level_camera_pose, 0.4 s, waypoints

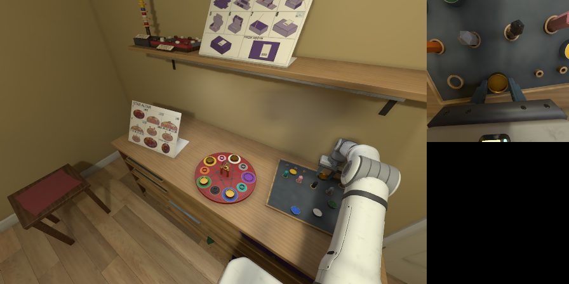R 632 714 533, 0 100 1, -84 0 55, 46. Base. Camera 743, 0 65 76, 100 0 0
R658679383500600501416500555046 B500500500

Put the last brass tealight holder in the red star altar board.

R654671383500600501416499555036
